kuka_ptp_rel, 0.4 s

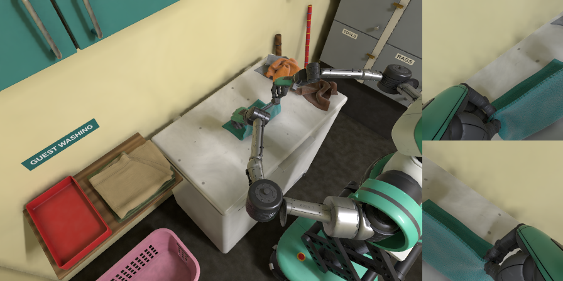R joints 81 40 -73 94 55 -67 52, 608 -102 971, 1 13 -99, 100 9 2, 0, tips 17 47 122, 24 55 127, 8 53 126, -12 47 122, -28 49 110. L joints 99 43 -96 94 66 -55 58, 606 109 967, 0 -15 -99, -100 9 -1, 0, tips 18 -49 121, 21 -59 126, 4 -49 123, -12 -48 122, -28 -50 109. Torso joints 259. Base. Camera 143 675 1906, 44 -35 -83, -67 -74 -4

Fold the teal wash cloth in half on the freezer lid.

R: PTP_REL {A1 0.25, A2 -5.33, A3 0.22, A4 -11.00, A5 2.27, A6 1.88, A7 -5.90}
L: PTP_REL {A1 -1.95, A2 -5.36, A3 0.83, A4 -10.76, A5 3.50, A6 1.47, A7 -6.52}
